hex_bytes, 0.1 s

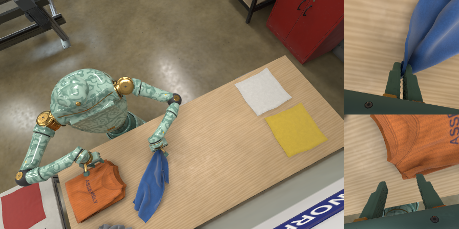R -565 1176 146, 4 100 -8, -90 0 -43, 50. L -197 1307 262, 1 100 1, -90 1 -43, 6. Base. Camera 2189, -9 93 36, 100 9 0

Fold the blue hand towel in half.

8008008008008008008C5800800800800800800EFD7E790A800
